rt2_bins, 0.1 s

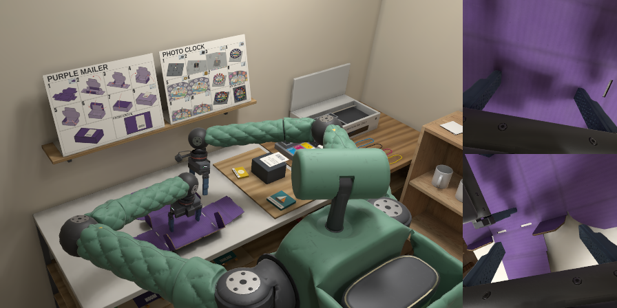R 851 -121 99, -23 16 -96, 96 -10 -25, 110. L 775 -8 16, 10 0 -100, -1 -100 0, 108. Base. Camera -456 705 1285, 67 -50 -55, -58 -81 4

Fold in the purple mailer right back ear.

0 128 129 128 128 129 131 0 128 128 128 128 128 128 2 128 128 128
